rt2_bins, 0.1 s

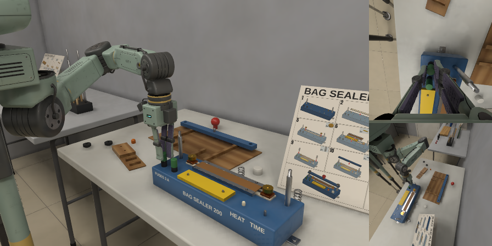R 489 -186 104, 0 0 -100, 100 9 0, 15. Base. Camera 17 -796 462, 64 69 -33, 73 -69 -4

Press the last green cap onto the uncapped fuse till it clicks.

0 128 128 125 128 128 128 239 128 128 128
